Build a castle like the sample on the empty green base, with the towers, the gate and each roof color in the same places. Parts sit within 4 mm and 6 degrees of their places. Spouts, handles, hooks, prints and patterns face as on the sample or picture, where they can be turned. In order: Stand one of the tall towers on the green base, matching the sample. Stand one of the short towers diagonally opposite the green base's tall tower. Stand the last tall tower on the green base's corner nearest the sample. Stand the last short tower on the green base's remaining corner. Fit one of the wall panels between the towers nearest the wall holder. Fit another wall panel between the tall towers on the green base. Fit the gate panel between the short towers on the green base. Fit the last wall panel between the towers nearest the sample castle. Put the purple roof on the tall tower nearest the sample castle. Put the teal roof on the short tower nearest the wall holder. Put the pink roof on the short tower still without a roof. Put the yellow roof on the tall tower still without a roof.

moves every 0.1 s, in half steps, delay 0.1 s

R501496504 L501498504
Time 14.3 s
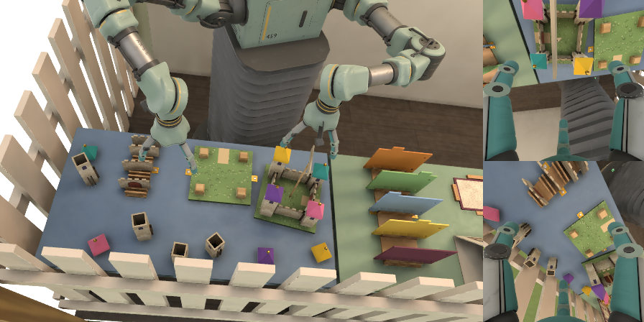C560 R479719376500600500595500531142t500418647i571541647m429541647e441629427 L576715390500600500405500469142t500582647i571459647m429459647e637662424

R499496502
R492494502498500500500
R480492501e489508507
R463488499495500503500e477516516
R444486500495498503500e465524525
R428484500493498506500e457532532
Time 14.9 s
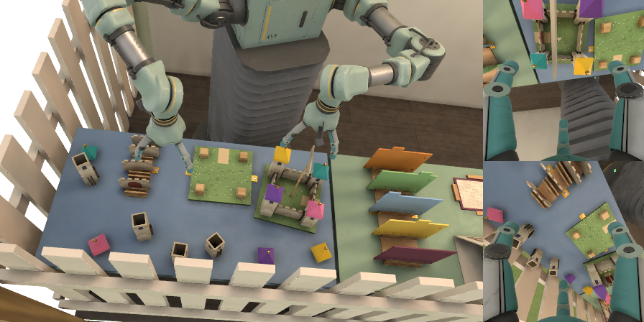C560 R476718375499600499595501531142t500418647i571541647m429541647e439630429 L576715391500600500405500469142t500582647i571459647m429459647e637662424

R416486503493498506500e448542538
R408490505493498506500e442556542
R405496508495498505500e441566544
R403504508497496505500e442580540
R409514509499496504500e447590534
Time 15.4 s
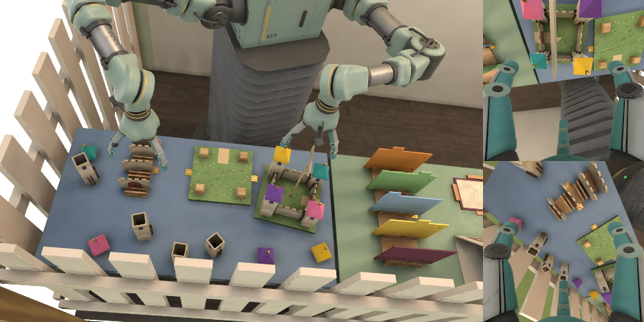C560 R458716375497600494595505532142t500418647i571541647m429541647e428639438 L575715391500600500405500469142t500582647i571459647m429459647e637662424

R420526510501494504500e451604527
R434536509500492502500e460614514
R452542504502490501500e470618504
R470546497504488499500e481618490
R489546490506486499500e494614475
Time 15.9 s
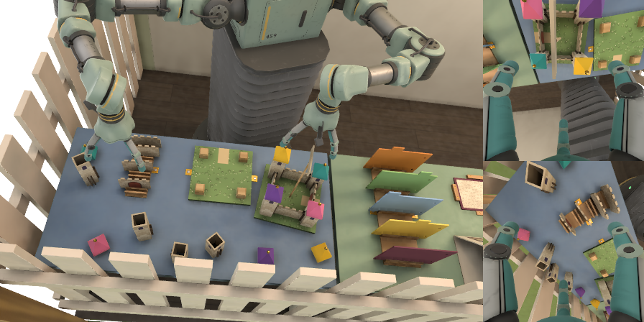C560 R443722376496600495593506537142t500418647i571541647m429541647e418659444 L575715391500600500405500469142t500582647i571459647m429459647e637662424

R507544486508484498500e503614464
R522540480506482499500e513606453
R533534475505482497500e522594447
R542526471503482497500
R548516469503482497500
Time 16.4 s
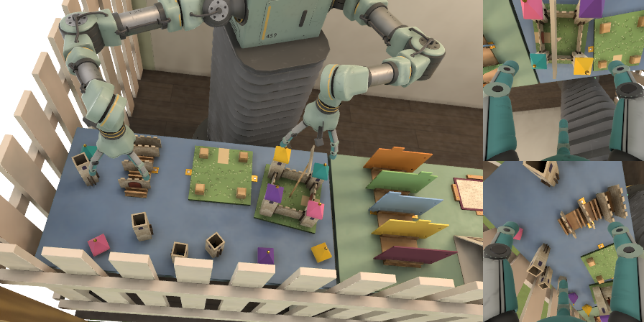C560 R445731372499600499588502547142t500418647i571541647m429541647e418680438 L576715390500600500405500469142t500582647i571459647m429459647e637662424

R548506471502484500500
R543502475502486500500
R538498480500490500500
R528498487500492500500
R519496493
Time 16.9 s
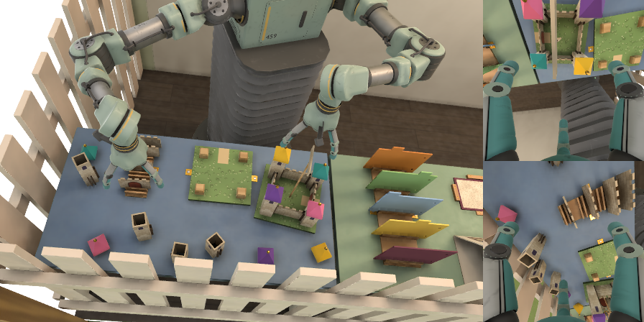C560 R454733366500600500583500556142t500418647i571541647m429541647e424690428 L576715390500600500405500469142t500582647i571459647m429459647e637662424

hold
hold
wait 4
R501494506
hold
hold
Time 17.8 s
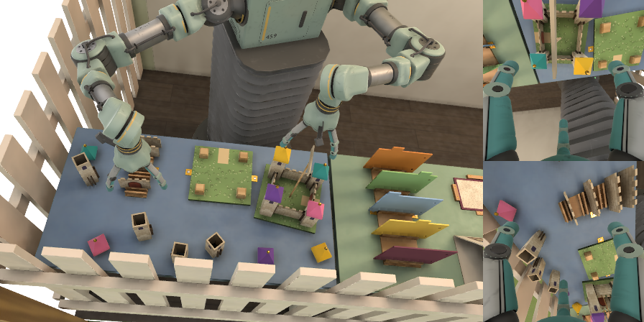C560 R456733365500600500582500557142t500418647i571541647m429541647e425691426 L576715391500600500405500469142t500582647i571459647m429459647e637662424

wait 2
L504486501500494500500t500492500i493504500m507504500
L508472500500488500500t500488500i489506500m511506500
L521446495500476500500t500489500i490506500m510506500
L538428488498466500500t500492500i491505500m509505500
L561414480498458500500t500494500i490506500m510506500
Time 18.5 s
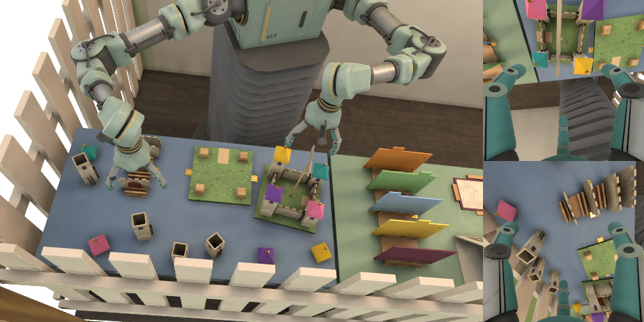C560 R456733365500600500582500557142t500418647i571541647m429541647e425690426 L576712390500600500407500464125t500571647i561465647m439465647e638660424

L576414474498456500500t500495500i490506500m510506500
L578426474500456500500t500494500i491505500m509505500
L568442476500456500500t500493500i490506500m510506500
L549466483500464500500t500492500i490506500m510506500
R501498504 L534482489500472500500t500492500i490506500m510506500
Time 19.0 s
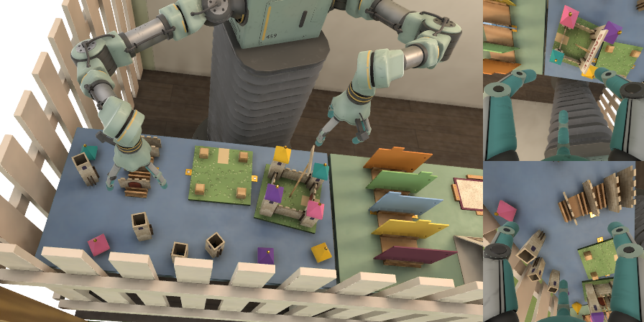C560 R456733365500600500582500557142t500418647i571541647m429541647e425690426 L589696385500600500421500438096t500561647i547473647m453473647e643650429

R501498504 L519494495500484500500t500491500i496502500m504502500
Lt500491500i496502500m504502500
Lt500492500
Lt500498499i495503499m505503499
Lt500490498i485509496m515509496
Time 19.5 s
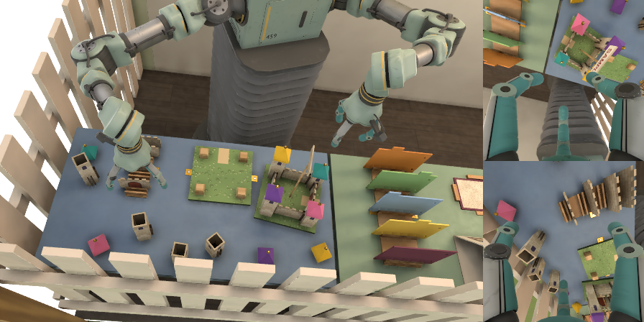C560 R456733365500600500582500557142t500418647i571541647m429541647e425690426 L594694383500600500430500429073t500547647i538478647m462478647e645649431

Lt500497499i497502499m503502499
Lt500498501i505497501m495497501
L501498506i508495502m492495502
L502496508
hold
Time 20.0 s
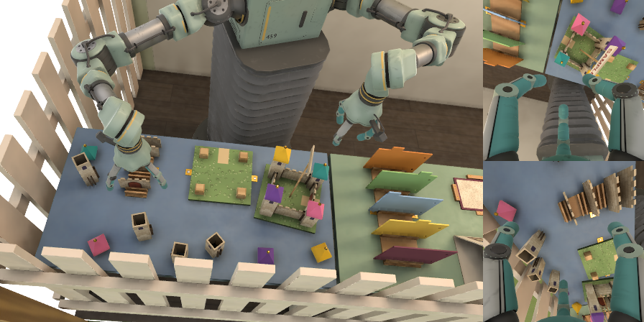C560 R456733365500600500582500557142t500418647i571541647m429541647e425690426 L594695383500600500430500429066t500542647i535480646m465480646e645649431

hold
hold
hold
B501500497
B504499485
B509498468
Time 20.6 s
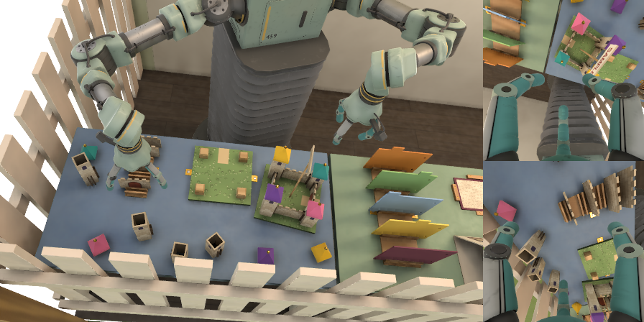C560 R456733365500600500582500557142t500418647i571541647m429541647e425690427 L594694384500600500429500429068t500542647i536479647m464479647e645649431

B515496450
B519495438
B521493430
B522493427
B521494430
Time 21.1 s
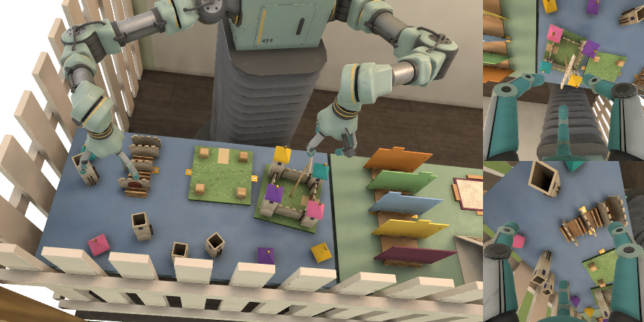C560 R434733375500600500590500543142t500418647i571541647m429541647e415691441 L574695370500600500419500442068t500542647i536479647m464479647e631649408

B518495440
B513496454
B508498472
hold
hold
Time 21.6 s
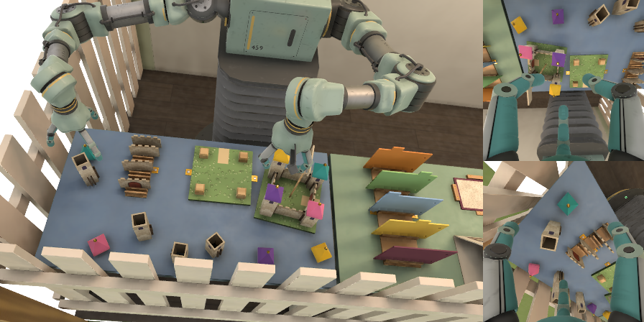C560 R413733391500600500597500525142t500418647i571541647m429541647e406690460 L548694360500600500409500458068t500542647i536479647m464479647e613649387

hold
hold
hold
R496504493500490500500t500502500i498499500m502499500 L508502500500496500500
R496508483500478500500t500511500i491495500m509495500e505500478 L523504500500490500500
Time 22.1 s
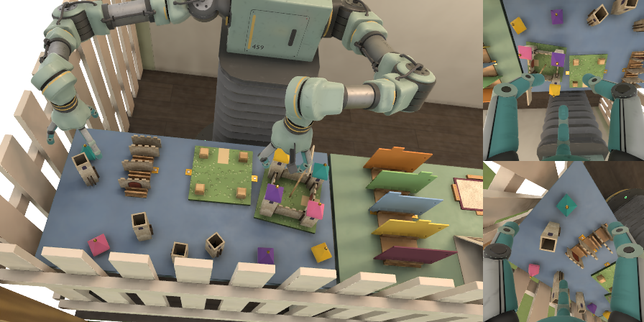C560 R413733391500600500597500525142t500418647i571541647m429541647e406690460 L549694360500600500409500458068t500542647i536479647m464479647e613649386

R491516465500464500500t500512500i490494500m510494500 L551510499500480500500
R487524450500456500500t500510499i491495499m509495499 L574518498500470500500
R487536450498460500500t500507499i491495499m509495499 L600526495500462500500
R490542459498470500500t500505500i490494500m510494500 L614532494500456500500
R494538477498482500500t500505500i489494500m511494500 L624534493500452500500
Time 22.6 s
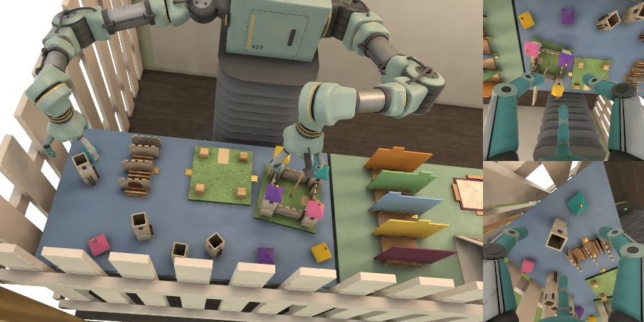C560 R411737384500600501589499545117t500433646i557533647m443533647e408692453 L558697360500600500416500446068t500542647i536479647m464479647e622652387

R498530492t500506500i489494500m511494500 L627536494500452500500
Rt500508500i490494500m510494500 L622536494500452500500
Rt500508500i490494500m510494500 L612536494500454500500
R503500503t500509500i490494500m510494500 L594532495500456498500
Rt500509500i491495500m509495500 L576528497500458498500e548534519
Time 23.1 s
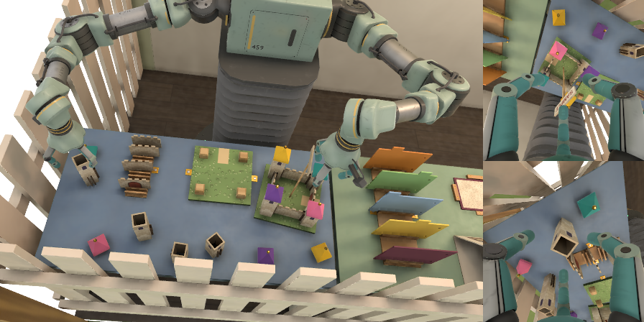C560 R410743381500600500585500552086t500443646i542524647m458524647e409695451 L582705358499600500438500422068t500542647i536479647m464479647e643658392

Rt500509500i496497500m504497500 L551524497501468498500
R500498502t500512500i497498500m503498500 L533520500500476500500
Rt500502500i497498499m503498499
Rt500509498i485492496m515492496 L509504502500494500500
Rt500502500i499500500m501500500
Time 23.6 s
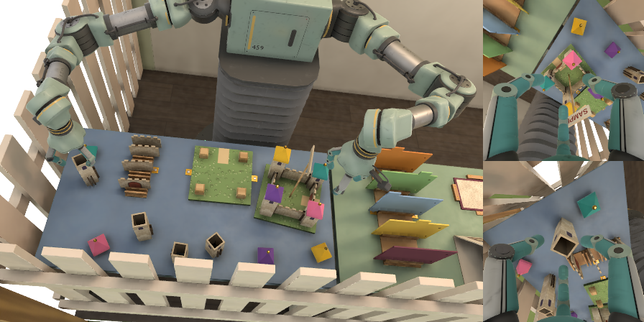C560 R410743381500600500585500552063t500457647i533519646m467519646e409695451 L593710357500600500457500410068t500542647i536479647m464479647e650664396

Rt500512498i490494497m510494497
Rt500501501i507504502m493504502
hold
R505500503
R507508502
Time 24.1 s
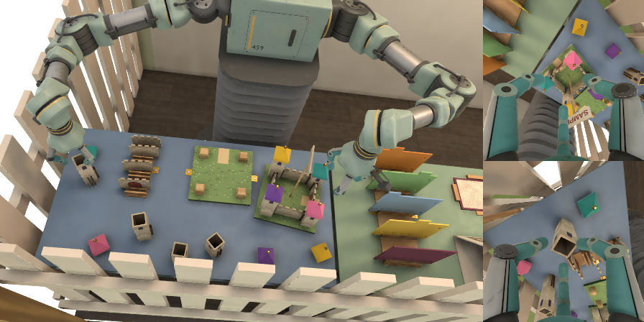C560 R410743381500600500585500552054t500463646i530517646m470517646e409695451 L593710357500600500457500410068t500542647i536479647m464479647e650664396

R507522504
R505534503500502502500
R503538503
R503532503
R503522503500500500500t500508500i493496500m507496500
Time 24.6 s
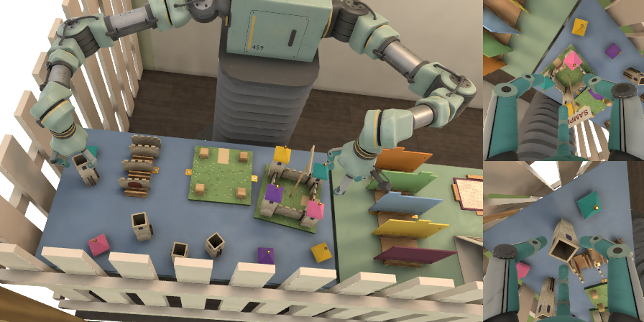C560 R410748381500600500586500552060t500462647i533519647m467519647e409697452 L593710357500600500457500410068t500542647i536479647m464479647e650664396

R503514503t500512500i490494500m510494500
Rt500512500i489494500m511494500
R502502501t500505500i495497500m505497500
R502500501t500501499i496498498m504498498
Rt500504497i491495495m509495495
